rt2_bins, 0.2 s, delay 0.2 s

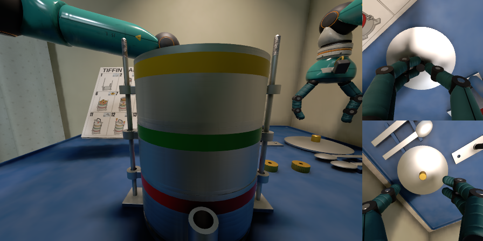R 650 -245 98, 0 1 -100, 25 97 1, 75, tips 0 -49 146, 12 43 147, -12 43 147. L 506 158 25, 0 0 -100, -43 -90 0, 6, tips 0 12 145, 12 -11 146, -12 -13 146. Base. Head 16 11. Camera 190 26 151, 94 28 -18, 28 -96 0

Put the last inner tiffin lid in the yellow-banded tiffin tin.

0 128 128 128 128 128 128 127 128 131 128 128 123 128 128 123 128 128 128 130 128 128 128 255 128 128 128 128 128 128 128 128 128 128 128 128 128 128
